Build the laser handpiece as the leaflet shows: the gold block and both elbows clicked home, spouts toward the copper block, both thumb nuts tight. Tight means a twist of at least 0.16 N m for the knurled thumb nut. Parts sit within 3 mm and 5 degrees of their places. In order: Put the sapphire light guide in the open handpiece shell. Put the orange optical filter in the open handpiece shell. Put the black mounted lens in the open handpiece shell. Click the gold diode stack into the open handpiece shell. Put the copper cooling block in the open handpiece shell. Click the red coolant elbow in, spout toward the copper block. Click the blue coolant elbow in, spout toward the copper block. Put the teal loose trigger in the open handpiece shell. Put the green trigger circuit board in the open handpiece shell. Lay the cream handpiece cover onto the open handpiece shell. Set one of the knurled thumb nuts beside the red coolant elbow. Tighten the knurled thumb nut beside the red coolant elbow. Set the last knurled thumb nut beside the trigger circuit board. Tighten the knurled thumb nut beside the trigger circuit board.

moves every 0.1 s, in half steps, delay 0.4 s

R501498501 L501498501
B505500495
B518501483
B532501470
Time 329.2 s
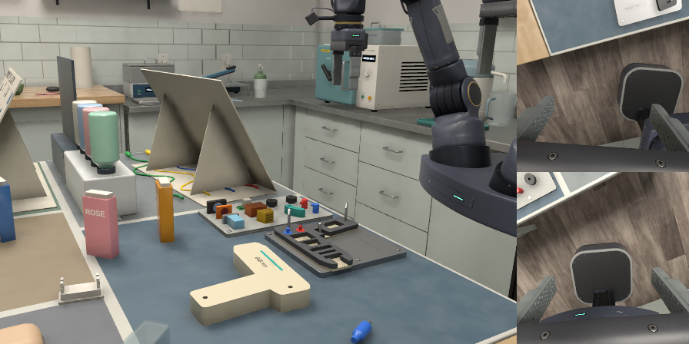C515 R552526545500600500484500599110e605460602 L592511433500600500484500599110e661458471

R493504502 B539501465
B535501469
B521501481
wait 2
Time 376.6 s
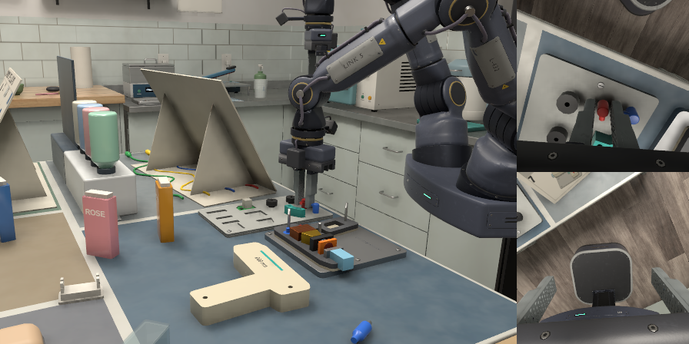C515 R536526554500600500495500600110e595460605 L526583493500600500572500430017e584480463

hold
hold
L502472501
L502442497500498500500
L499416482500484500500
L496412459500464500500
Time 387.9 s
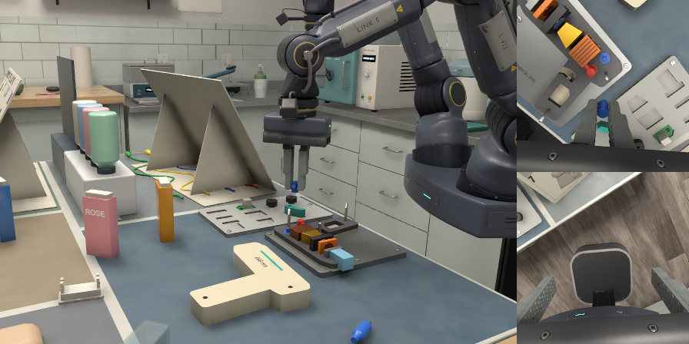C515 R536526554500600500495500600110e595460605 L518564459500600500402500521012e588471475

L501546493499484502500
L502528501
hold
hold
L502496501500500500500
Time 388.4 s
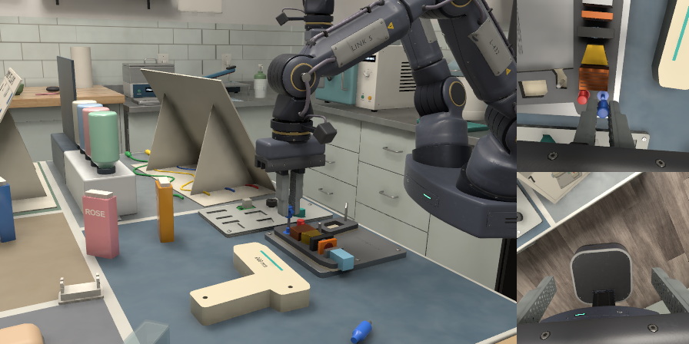C515 R536526554500600500495500600110e595460605 L515573450500600500412500453012e580477475

hold
L502500501
L502506501500498500500
L503512500503498500500
L503516500
L503516500
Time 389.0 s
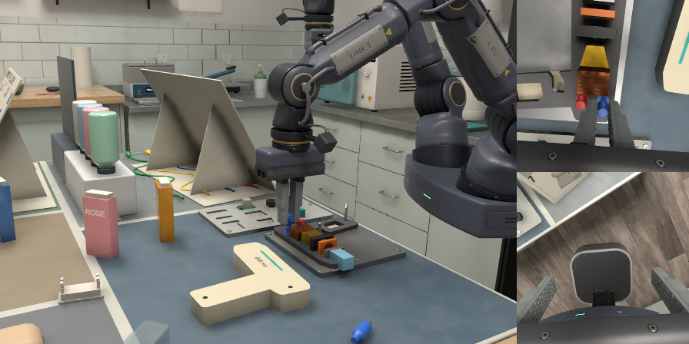C515 R536526554500600500495500600110e595460605 L515576450500600499412500453012e579479475

L502516501
L502514501
L502516501
hold
L503514500
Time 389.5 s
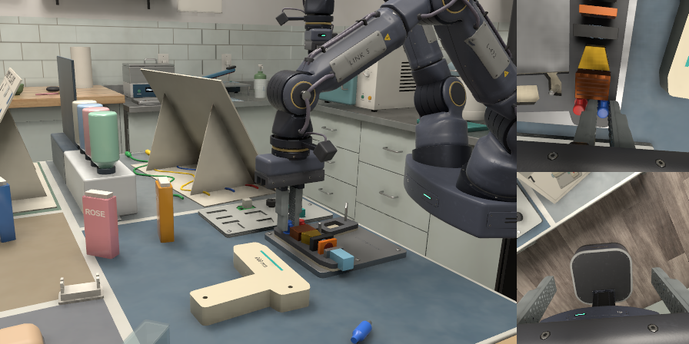C515 R536526554500600500495500600110e595460605 L515579450500600501412501452012e578480474

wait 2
L503506500
L503498500
L503494500
L503492500
hold
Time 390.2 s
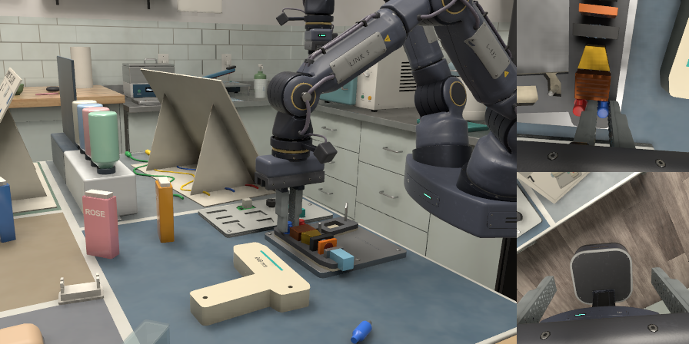C515 R536526554500600500495500600110e595460605 L515579450500600501412500452012e577480474

hold
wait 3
L503492500497500500510
L503492500497500500504
L503492500500500500500
hold
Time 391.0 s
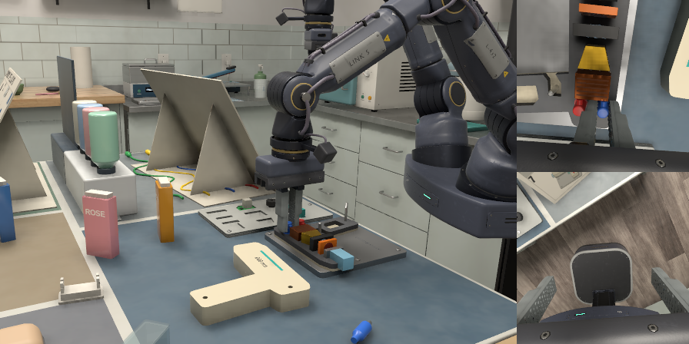C515 R536526554500600500495500600110e595460605 L515579450500600501412501452012e578480474

hold
hold
hold
hold
hold
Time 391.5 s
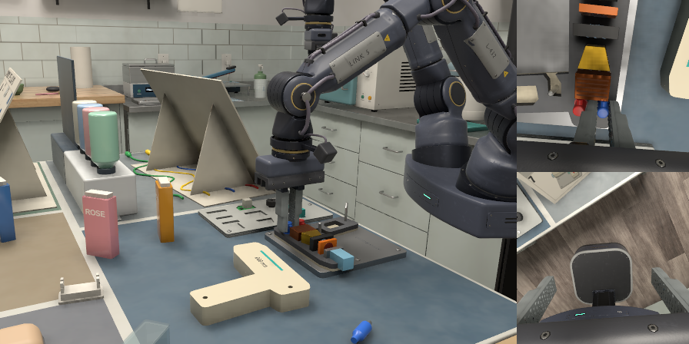C515 R536526554500600500495500600110e595460605 L515579450500600501412500452012e578480474

hold
L502498501
hold
L502482501
L502454501
L502436520500500500512
L506436555
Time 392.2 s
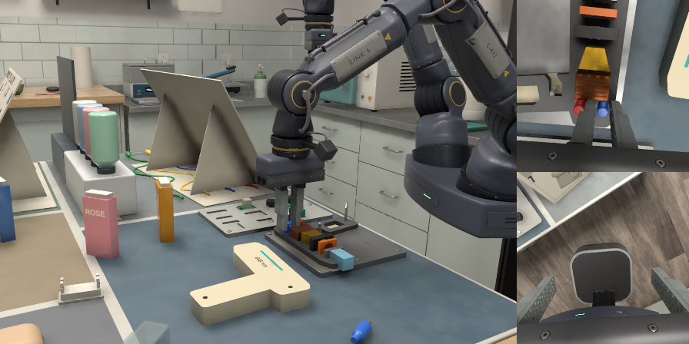C515 R536526554500600500495500600110e595460605 L515578449500600501412500452016e578480474

L509456593500502500500
L510476621500504500500
L512502628500506500500
L511524620
L509540586500502500500
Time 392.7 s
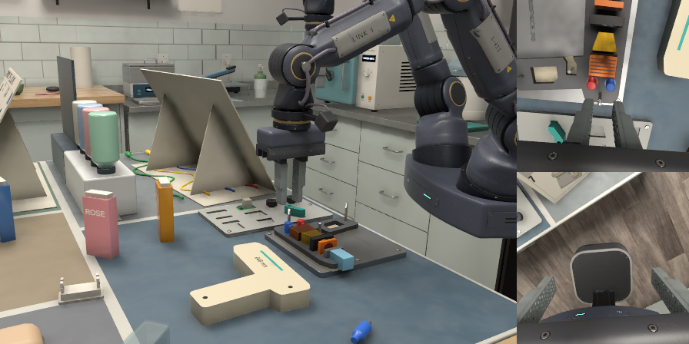C515 R536526554500600500495500600110e595460605 L515567456500600501412500452027e582475477

L504548546
L502540514
L502520501
hold
hold
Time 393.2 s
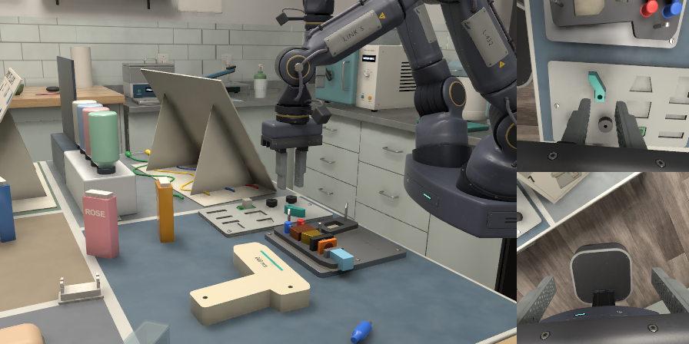C515 R536526554500600500495500600110e595460605 L518571484500600500411500455028e584470489

L502512501500498500500
L502526501500494500493
L502532501
L502528501
L502516501
hold
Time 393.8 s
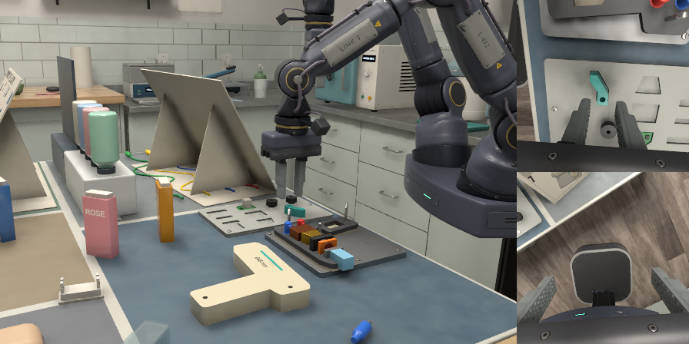C515 R536526554500600500495500600110e595460605 L517576484500600501411500454028e582472490

hold
L502498501500500500479
hold
hold
hold
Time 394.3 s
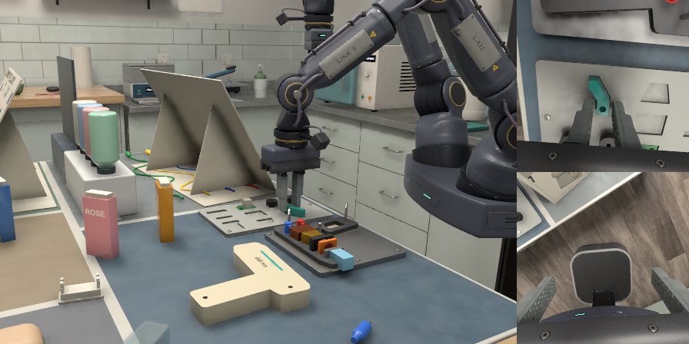C515 R536526554500600500495500600110e595460605 L517582484500600501412500453021e579475490

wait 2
L503472500
L502442497
L510416477
L521414453
L536438411
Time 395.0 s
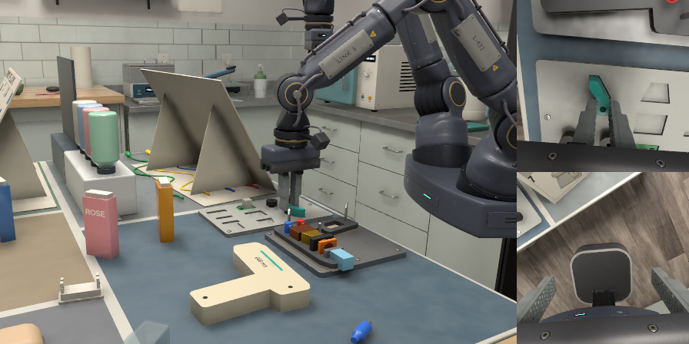C515 R536526554500600500495500600110e595460605 L517582485500600501412501453013e579475490

L547476380
L547512377
L541530395
L526542437
L512542479
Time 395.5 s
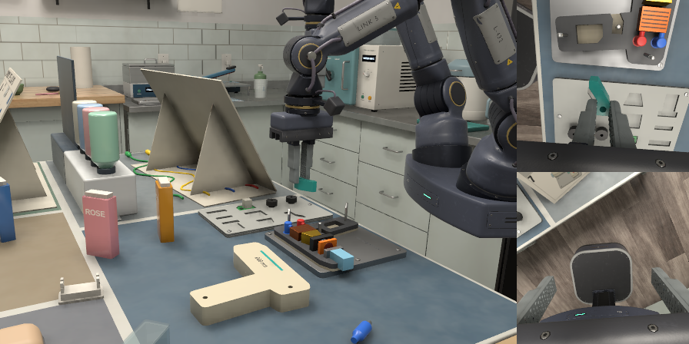C515 R536526554500600500495500600110e595460605 L522564471500600501412500453013e589468485

L502526501497500500500
L500510503
hold
hold
L502504501
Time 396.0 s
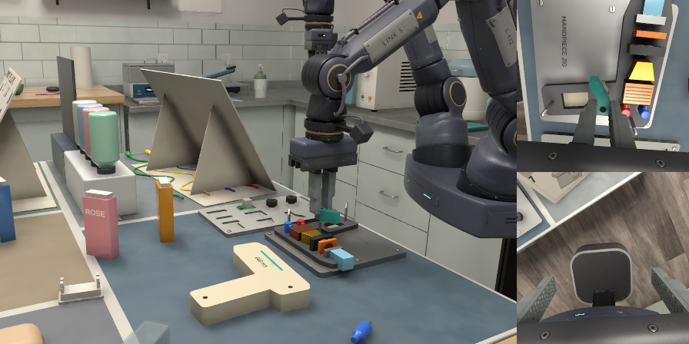C515 R536526554500600500495500600110e595460605 L529573453500600501412501453013e590469476

L502512501
L503518500
L504518501
L503518502
L502516501
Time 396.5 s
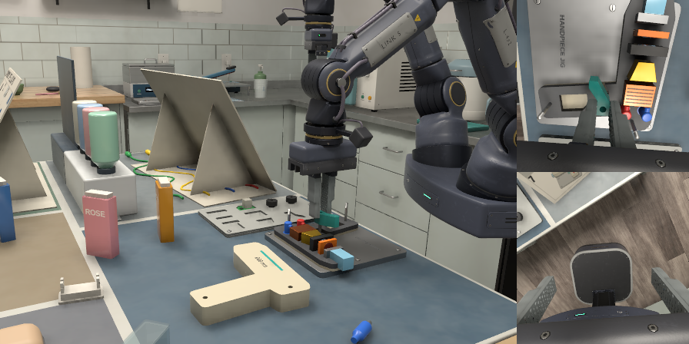C515 R536526554500600500495500600110e595460605 L529575453500600500412500452013e589470476

L502510501
hold
hold
L502498501500500500510
L502498501500500500509
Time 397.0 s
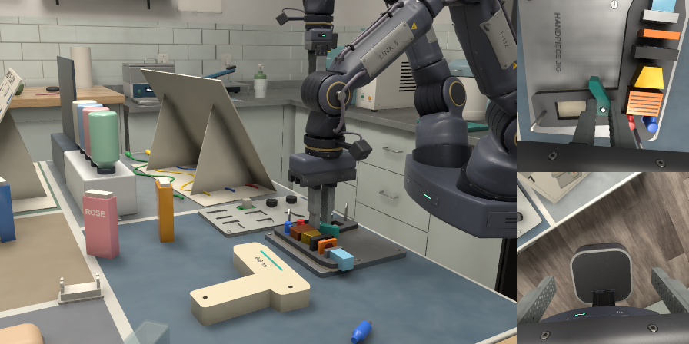C515 R536526554500600500495500600110e595460605 L529579453500600500412500452013e587472476

hold
hold
hold
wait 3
L502474501
L498450506499506502506
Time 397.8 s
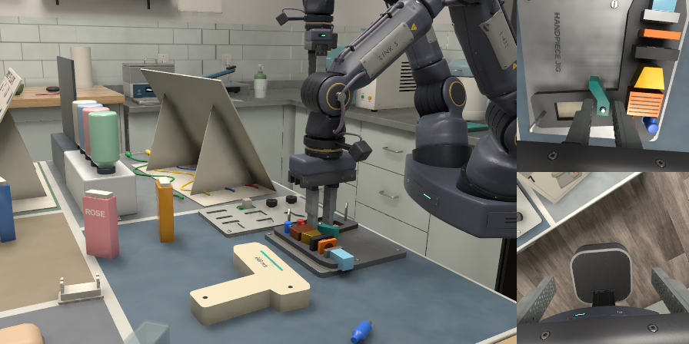C515 R536526554500600500495500600110e595460605 L529579453500600500412500452022e586472476

L481436528498530503500
L458444554496560505500
L432462584492592507500
L420486600488612509500
L411496611487622507500
L413500609485622506500
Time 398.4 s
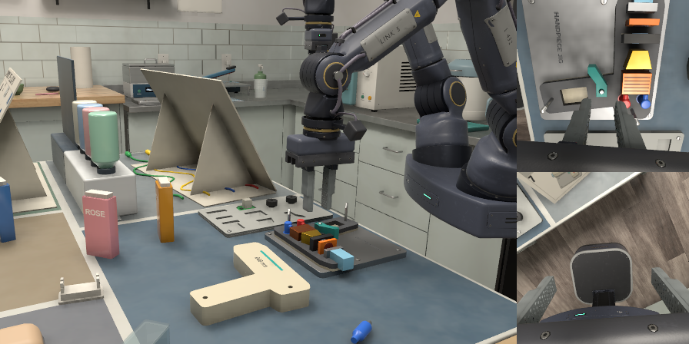C515 R536526554500600500495500600110e595460605 L526570457498600499406498465028e590469477

L418508603481614505500
L425520594481606505500
L452536562488568503500
L478546528494532501500
L498532506499508502500
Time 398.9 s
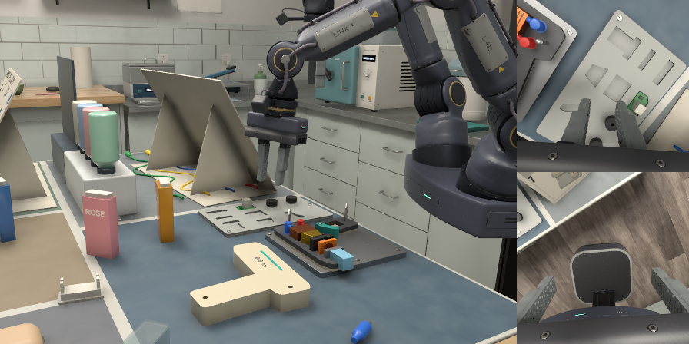C515 R536526554500600500495500600110e595460605 L505567483489599494421495561028e583472483

L502512501
L503498500
hold
L501498498501500498500
L501498498503500492500
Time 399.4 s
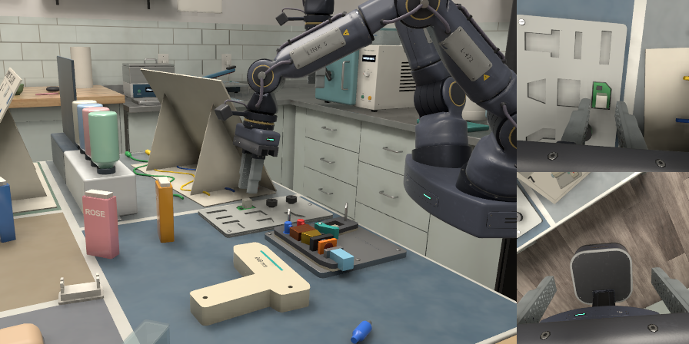C515 R536526554500600500495500600110e595460605 L496576493485598492453500588028e574480488

L501498498507500488500
L500498500509500485500
L503502500511500483500
L503514500509500485500
L503526500506500489493
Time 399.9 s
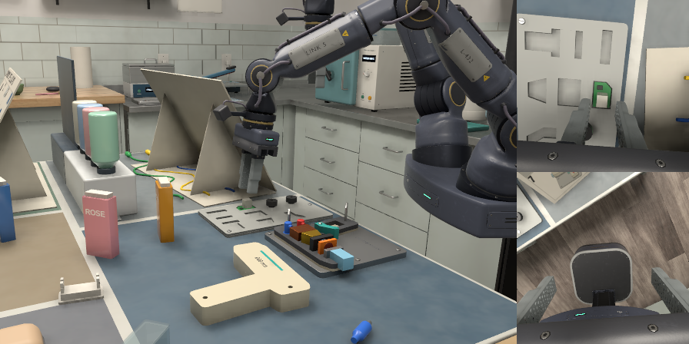C515 R536526554500600500495500600110e595460605 L496575493488599493453500588028e573481488

L502532501
L502528501
L503516500
hold
hold
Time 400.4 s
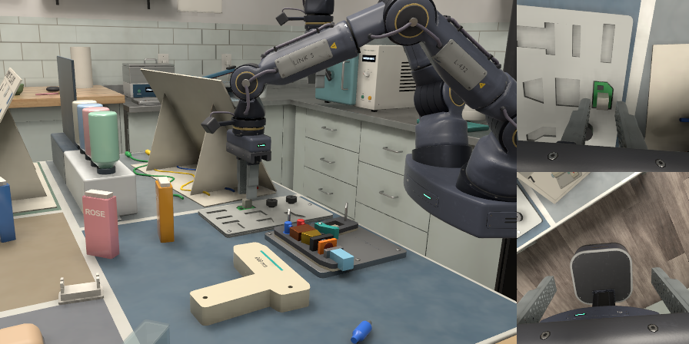C515 R536526554500600500495500600110e595460605 L496579493500600501453500588028e568487485

L500498500500500500479
hold
hold
hold
hold
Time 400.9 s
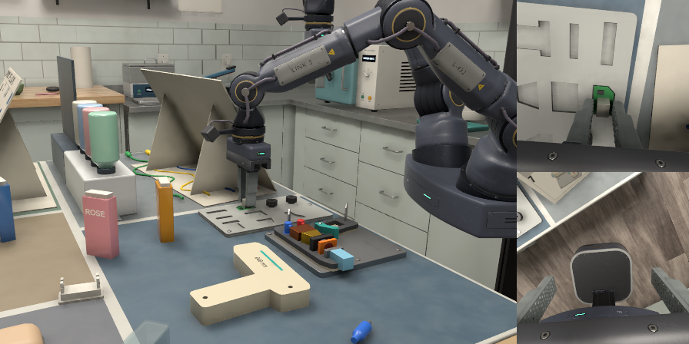C515 R536526554500600500495500600110e595460605 L496582493500600500453500588015e567489485

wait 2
L502470501
L506442499
L517418491499498502500e530464488
L534420476
L562438452500494500500
L588468432501492498500
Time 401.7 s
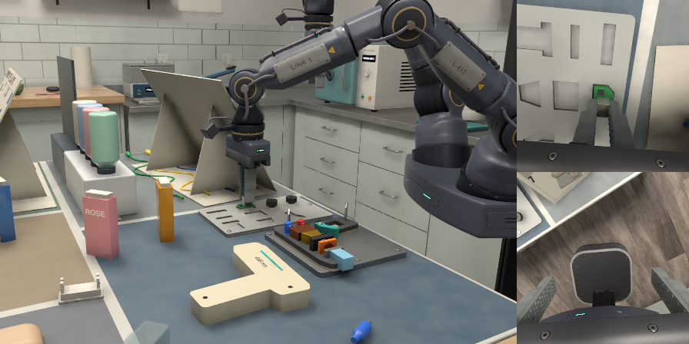C515 R536526554500600500495500600110e595460605 L496579493500600501453500588013e567489485

L601490422501492498500
L602498420500492500500
L605500420498490499500
L604502421498490499500
L586524435
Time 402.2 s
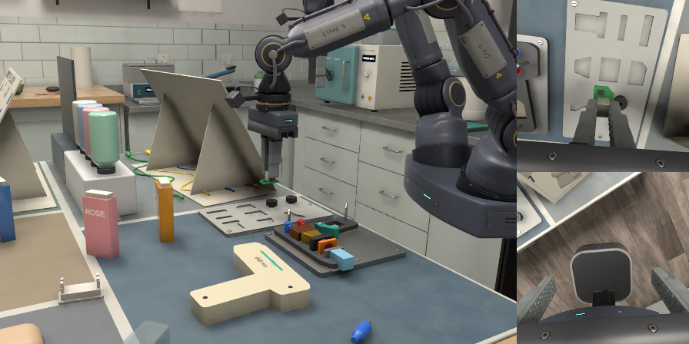C515 R536526554500600500495500600110e595460605 L510564482499600501449499586013e581476479

L560546455500496500500
L534556476
L513546493500498500500
L502526501
hold
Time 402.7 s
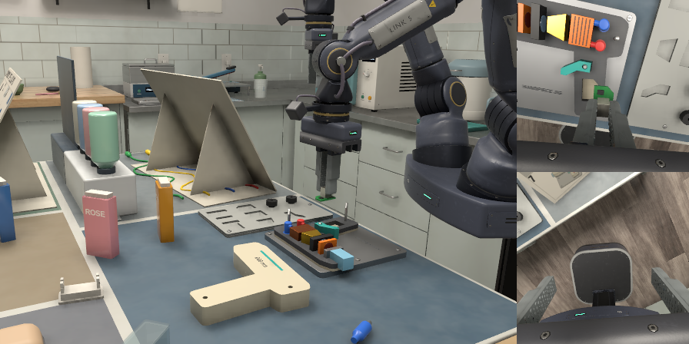C515 R536526554500600500495500600110e595460605 L534568463499600500443500582013e600466469

L502498501
hold
L502500501
L502506501
L503512502500498500500
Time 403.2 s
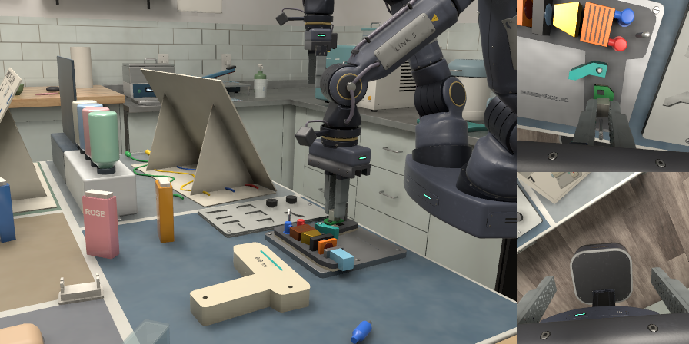C515 R536526554500600500495500600110e595460605 L537576461500600500442500581013e598468467

L503516502
L503516502
L502510501
hold
hold
L502500501500500500510
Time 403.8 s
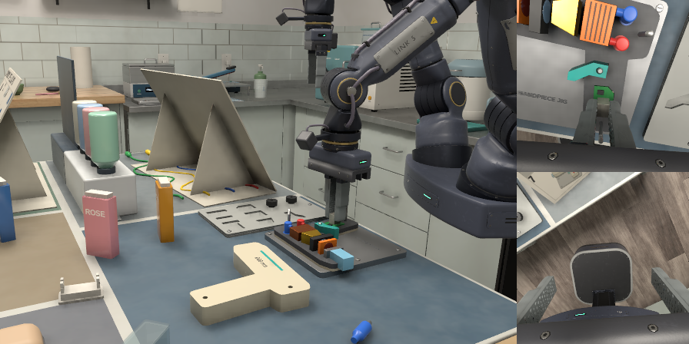C515 R536526554500600500495500600110e595460605 L537578461500600500441500581013e597469467

L502500501500500500509
hold
hold
hold
hold
hold
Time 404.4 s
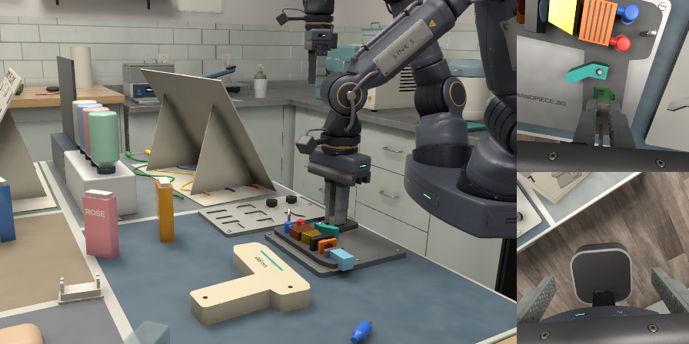C515 R536526554500600500495500600110e595460605 L537580461500600500441500581015e596469467

hold
L502468501
L498440496500496500540
L484432475500478500540
L468446450500458500540
L449470422500436500540
L438490407500422500540
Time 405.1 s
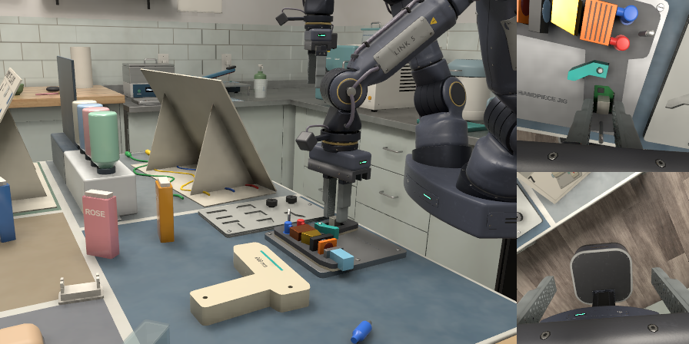C515 R536526554500600500495500600110e595461605 L537576461500600500441500581022e597469467

L434500399500416500538
L434500396500414500500
L436500397498414499500
L436500400498416499500
L441514409499424502500
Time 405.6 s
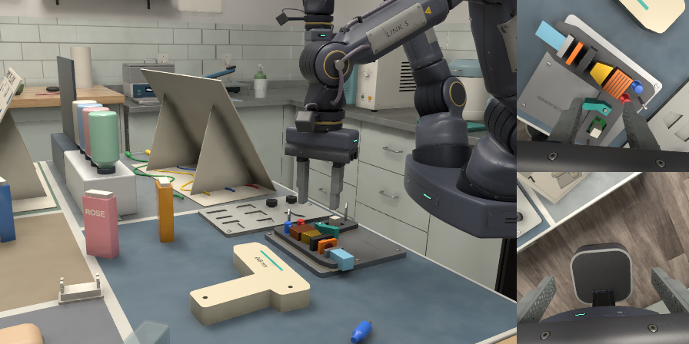C515 R536526554500600500495500600110e595461605 L525567444500600501410500543053e593471467

L448528420498434503500
L470538451499460502500
L488538480499482502500
L498522499
hold
